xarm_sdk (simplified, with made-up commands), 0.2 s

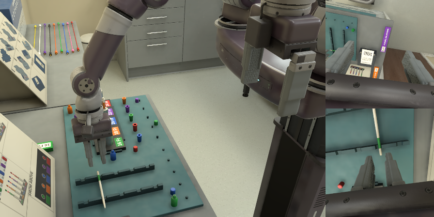R 526 -33 68, -1 15 -99, 100 3 -1, 24. L 269 276 406, 0 1 -100, 0 100 1, 94. Base. Camera 556 636 644, -26 -80 -54, -95 30 1
right.set_servo_cartesian([526.1, -33.4, 67.8, -179.7, -8.6, 91.8])
right.set_gripper_position(215)
left.set_servo_cartesian([268.9, 275.7, 406.3, 179.6, 0.0, 180.0])
left.set_gripper_position(850)
base.move(0.0, 0.0, 0.0)

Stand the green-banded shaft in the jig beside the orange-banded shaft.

right.set_servo_cartesian([527.5, -33.9, 57.9, -179.7, -9.9, 90.2])
left.set_servo_cartesian([269.0, 275.6, 406.2, 179.6, 0.0, 180.0])
base.move(-0.1, 0.0, 0.0)
